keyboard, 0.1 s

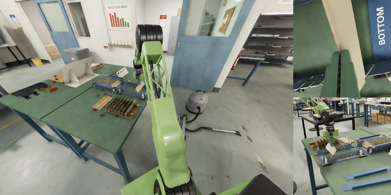R -83 548 959, 0 100 0, 94 0 -35, 1. Base. Camera 628, 0 60 80, 100 0 0

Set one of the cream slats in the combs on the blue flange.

> d2 f3 s1 x1
